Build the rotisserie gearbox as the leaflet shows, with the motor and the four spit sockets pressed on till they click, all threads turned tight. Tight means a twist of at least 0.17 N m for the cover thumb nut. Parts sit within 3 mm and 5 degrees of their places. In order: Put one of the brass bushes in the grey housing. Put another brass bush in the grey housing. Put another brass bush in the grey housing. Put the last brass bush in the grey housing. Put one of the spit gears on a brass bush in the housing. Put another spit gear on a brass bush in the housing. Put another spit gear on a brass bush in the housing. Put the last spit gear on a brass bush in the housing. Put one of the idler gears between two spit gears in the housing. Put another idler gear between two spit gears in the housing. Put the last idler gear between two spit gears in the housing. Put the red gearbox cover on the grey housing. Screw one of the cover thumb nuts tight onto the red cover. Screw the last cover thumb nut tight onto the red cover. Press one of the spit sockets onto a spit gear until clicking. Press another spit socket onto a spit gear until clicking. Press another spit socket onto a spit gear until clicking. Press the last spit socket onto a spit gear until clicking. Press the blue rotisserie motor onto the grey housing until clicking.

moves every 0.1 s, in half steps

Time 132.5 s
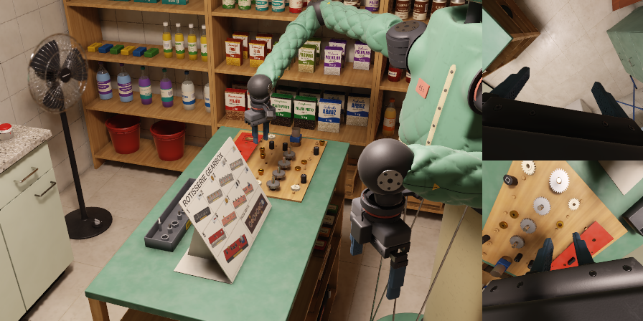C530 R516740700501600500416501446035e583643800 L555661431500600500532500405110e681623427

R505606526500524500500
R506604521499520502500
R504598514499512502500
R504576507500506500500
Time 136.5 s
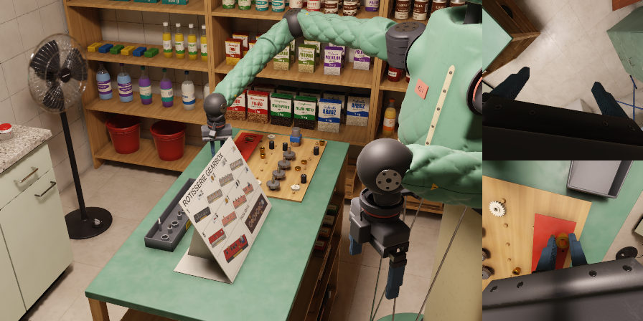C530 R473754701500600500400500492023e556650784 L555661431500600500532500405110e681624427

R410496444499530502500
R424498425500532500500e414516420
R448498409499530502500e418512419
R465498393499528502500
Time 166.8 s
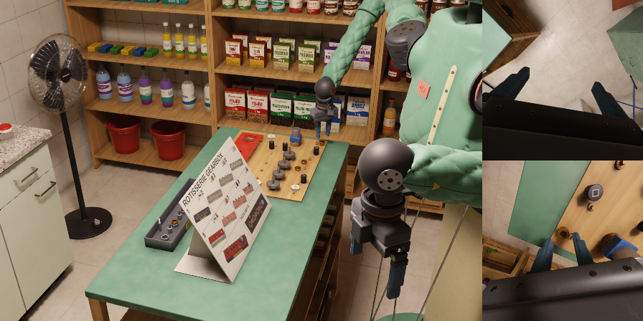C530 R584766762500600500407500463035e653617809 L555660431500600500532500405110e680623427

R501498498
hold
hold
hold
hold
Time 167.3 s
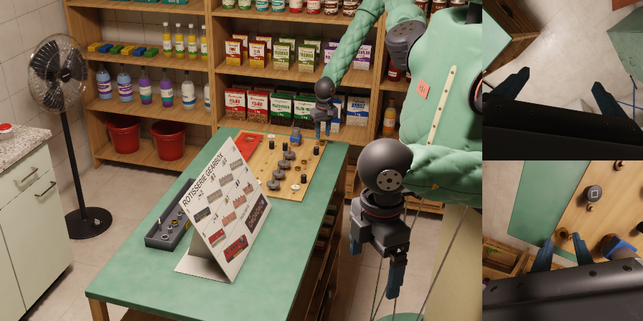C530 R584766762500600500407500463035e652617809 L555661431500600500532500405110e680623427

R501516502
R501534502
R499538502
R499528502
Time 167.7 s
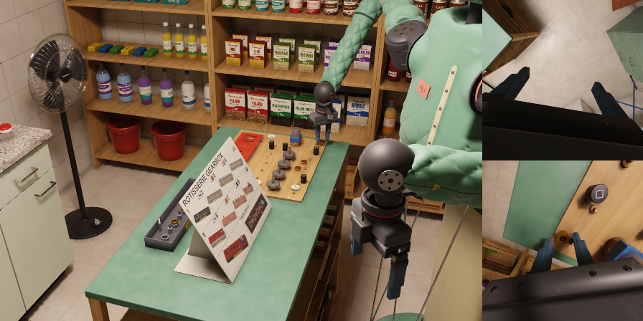C530 R584771762500600500407500463035e648620810 L555661431500600500532500405110e680623427

R502516501
hold
hold
R504496501500500500466
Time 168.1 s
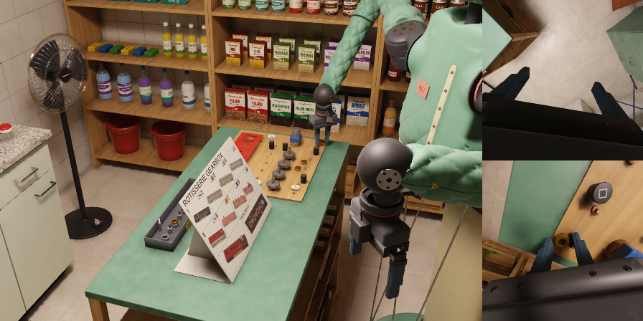C530 R583774762500600500407500463035e646621810 L555661431500600500532500405110e680623427

hold
hold
R500500500
hold
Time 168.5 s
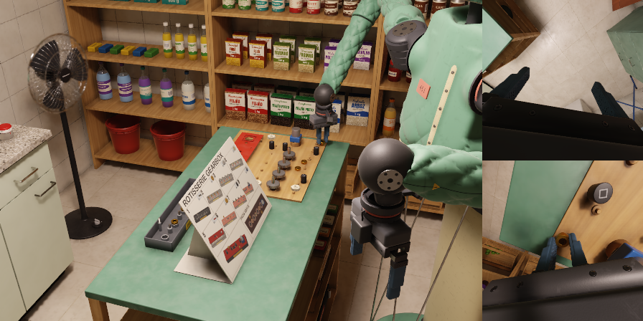C530 R584774762500600500407500463023e646620810 L555661431500600500532500405110e680623427

hold
hold
R500476500e515492498
R497450497e531480495
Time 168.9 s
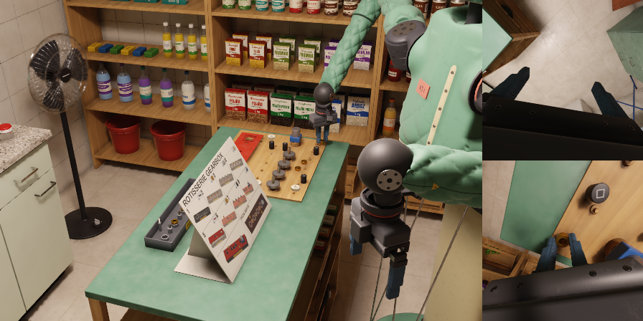C530 R583771762500600500407500463023e648620810 L555661431500600500532500405110e680623427

R476428484500504500500e529482494
R450428470500506500500
R426442455500508500500
R409462448500508500500e436536510
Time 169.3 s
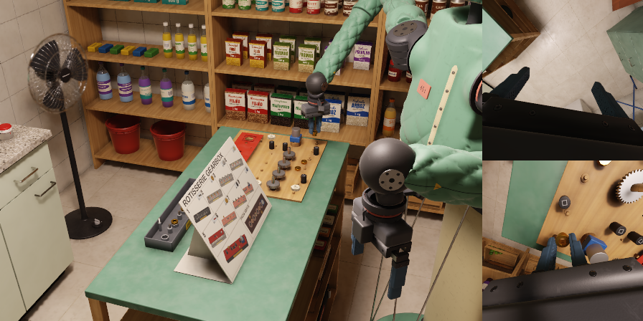C530 R572758755500600500405500468023e649618809 L556660431500600500532500405110e680623427

R400482443500510500500e417552512
R398492444499510502500e403552508
R404498446499510502500e398546505
R402498443499510502500e394550499
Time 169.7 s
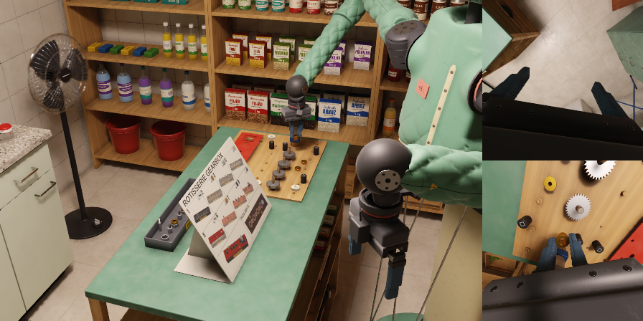C530 R551757743500600500403500474023e632628811 L555661431501600500532500405110e680623427

R403496441500510500500e387550493
R403496441500510500500e385548486
R401496441499510502500
R402498443499510502500
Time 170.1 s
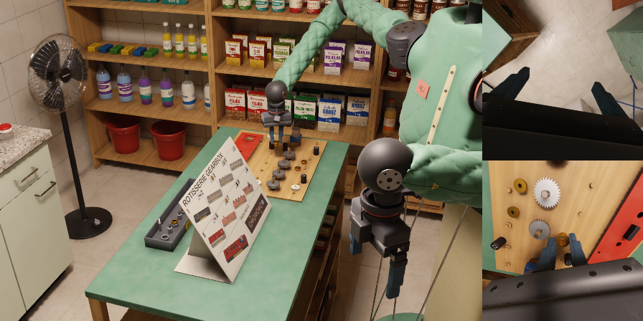C530 R530756731500600500402500481023e610637809 L555661431500600500532500405110e680623427

R402498443499510502500
R403498441500510500500
R403498441500510500500
R403496441500510500500
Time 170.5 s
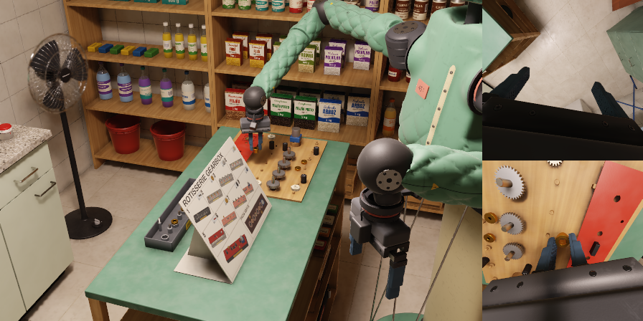C530 R509757719501600500401501489023e589643803 L555661431500600500532500405110e681623427

R404496444499510502500
R403496441501510502500
R405498440501510502500e395522441
R405496434499510502500
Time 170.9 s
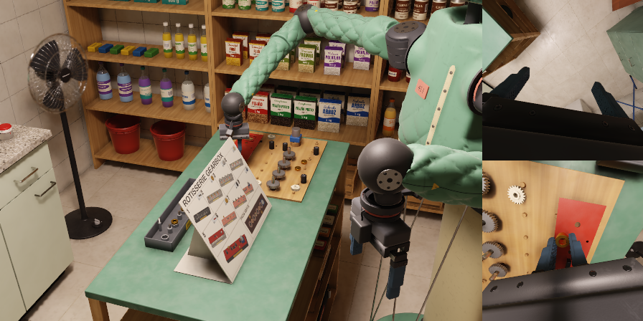C530 R489757706500600500400500496023e569649793 L555661431500600500532500405110e681624427

R408494430499510502500
R416498426500510500500
R419496421500510500500
R422496418499512502500
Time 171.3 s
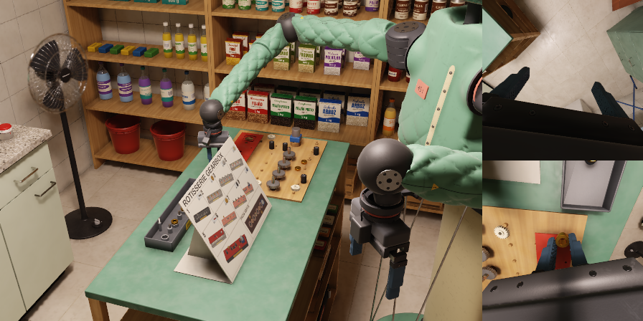C530 R471757691501600500400501503023e551653780 L555661431500600500532500405110e681624427

R430496414499512502500e412516417
R432496406499510502500
R439494404501510502500
R448498403500510500500
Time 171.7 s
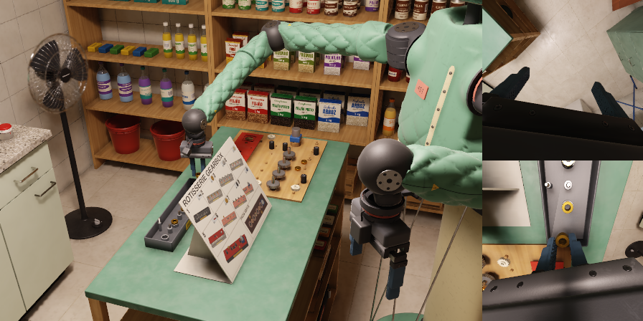C530 R457756671500600500401500512023e536656765 L555661431500600500532500405110e681624427

R452496398500510500500
R456496397499510502500
R459496394499510502500
R463498395499510502500e441516397
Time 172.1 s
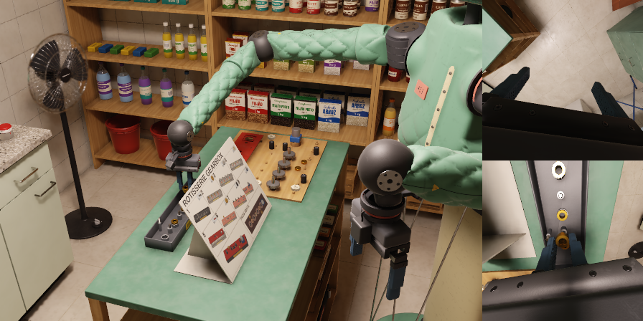C530 R447756649500600500402500519023e523659747 L555661431500600500532500405110e682624427

R465498395499510502500e443514391
R464496391499510502500
R465498393500510500500
R463500393500510500500
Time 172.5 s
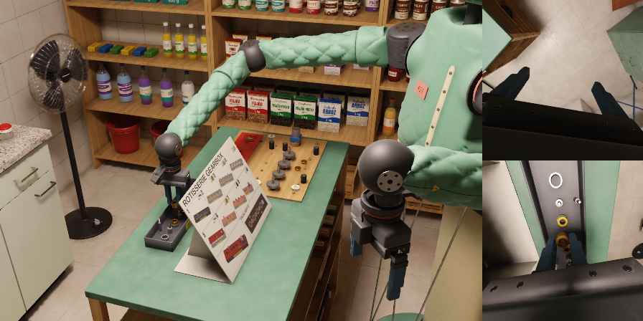C530 R440757627501600500403500526023e513661727 L555661431500600500532500405110e682624427

R465506395499510502500
R468512407499510502500
R480520435
R489524461499504502500
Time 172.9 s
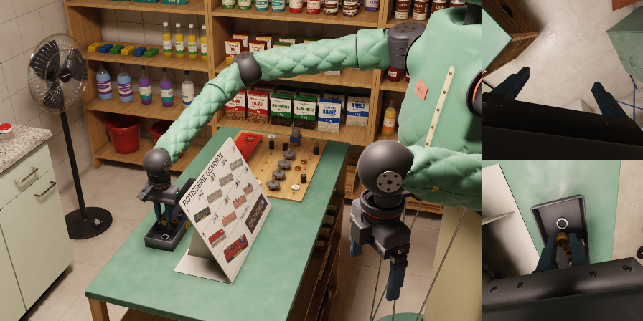C530 R434759610500600500405500531023e508665707 L555661430500600500532500405110e682624427

R496516486
hold
hold
hold
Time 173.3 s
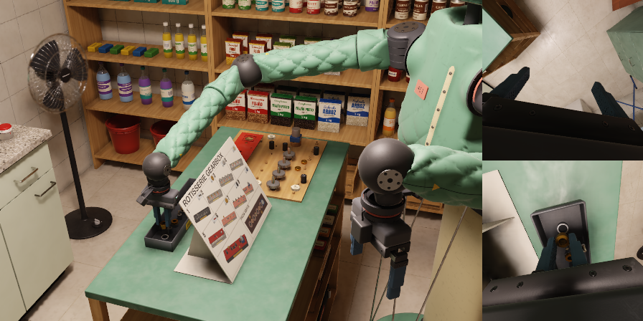C530 R433762608499600500405499532023e507667705 L555661431500600500532500405110e682624427

R501516502
R499532502
R501542504
R501534504
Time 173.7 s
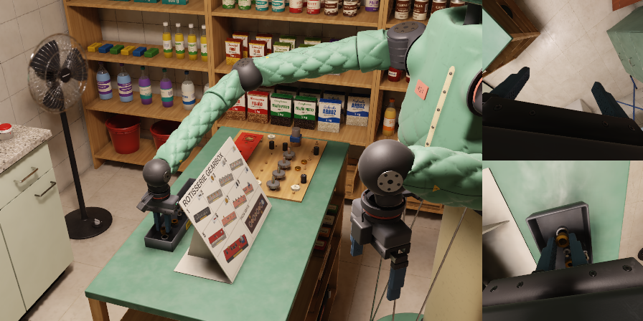C530 R433768608500600500405500532023e508670703 L555661430500600500532500405110e682624427

R503526505
R501516502
hold
R503502503
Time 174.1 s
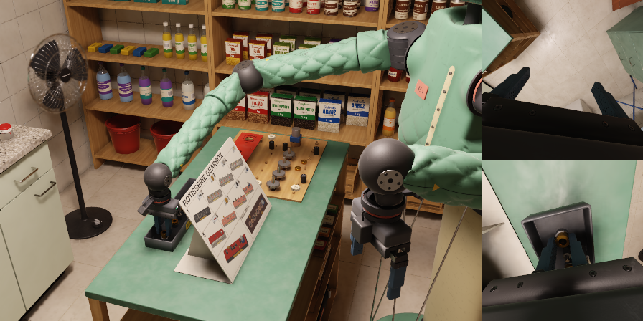C530 R433771608499600500405499532023e508672702 L555661431500600500532500405110e682624427

hold
hold
hold
R505500504
hold
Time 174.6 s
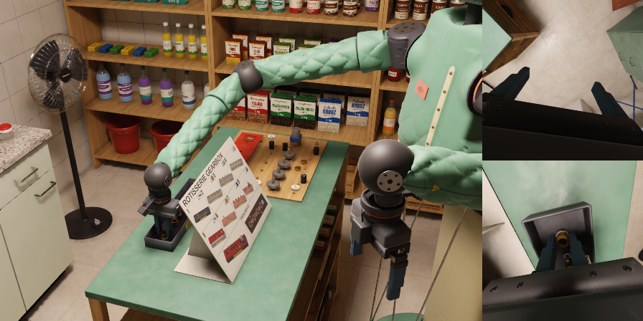C530 R433771608499600500405499532023e508672702 L555661431500600500532500405110e682624427

R505500506
hold
R503496503
hold
R501498502
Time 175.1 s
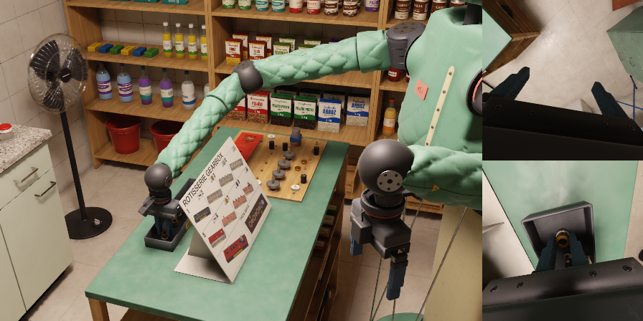C530 R433772608499600500405499532023e508672703 L555661431500600500532500405110e682624427

hold
hold
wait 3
R503496503
hold
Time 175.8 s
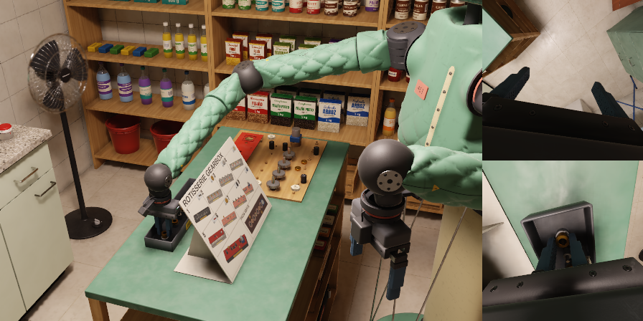C530 R433772608499600500405499532023e508672702 L555661431500600500532500405110e682624427

R503496505
hold
hold
R503506505
R503512503501500498511
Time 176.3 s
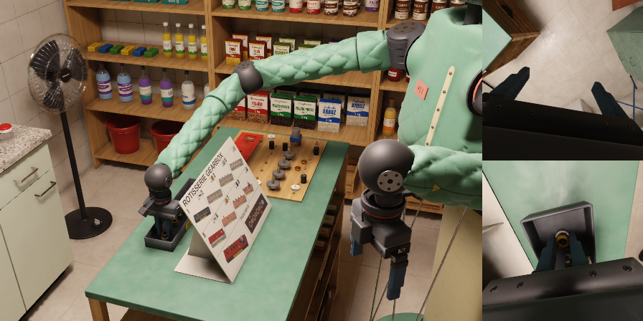C530 R433773608499600500405499532023e508672703 L555661431500600500532500405110e682624427

R503512503
hold
hold
R501492502
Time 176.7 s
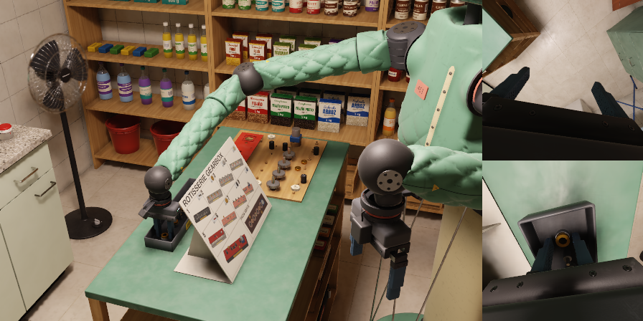C530 R433774608500600500405500532034e508673702 L555661431500600500532500405110e682624427

R501472502
R503446505500500500494
R507420519e495464515
R515410540e499456537
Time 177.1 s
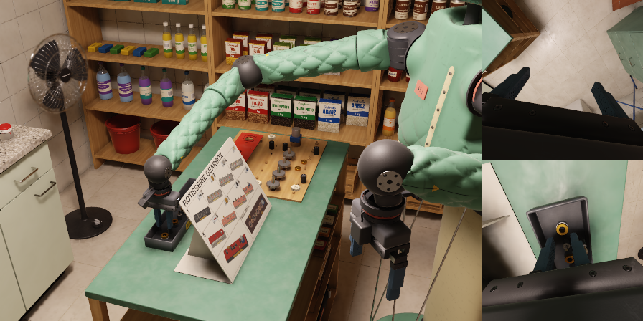C530 R434765609500600500405500532028e508668706 L555661431500600500532500405110e682624427

R527420569e508460563
R537444593
R542470604
R542482611
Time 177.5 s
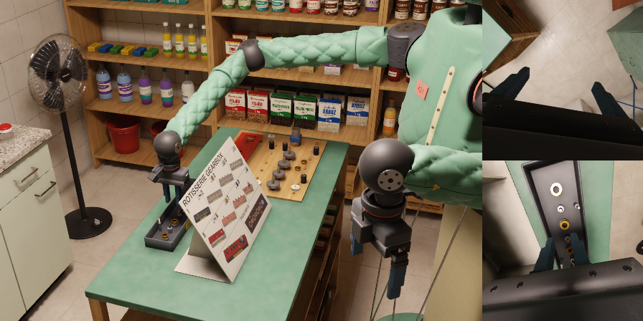C530 R441752629500600500405499532028e512660725 L556660431500600500532500405110e682624427

R544494611
R544498609
R546498610
R544496609
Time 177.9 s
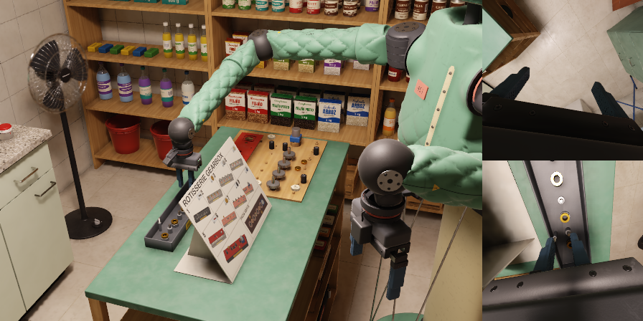C530 R450752651500600500405500532028e522658746 L555661431500600500532500405110e682624427

R542498609e547488573
R542498611e549484571
R544498611
R546498612
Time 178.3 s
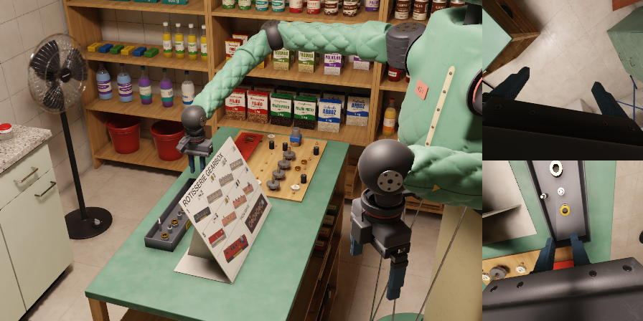C530 R458752671500600500405500532028e535655764 L555661431500600500532500405110e682624427

R544500609
R544500609500502500500
R548498611
R552498605
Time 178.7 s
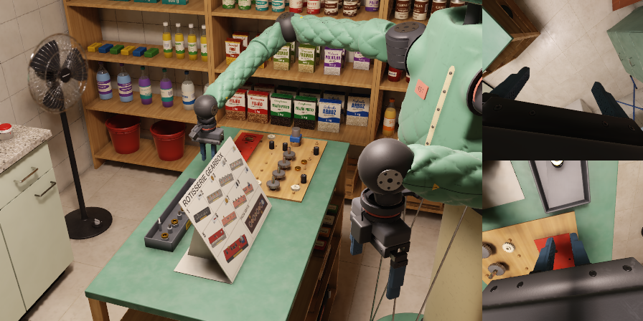C530 R467752693499600500405499533028e550652779 L555661431500600500532500405110e682624427

R562498600
R573498589
R588498560
R603498531
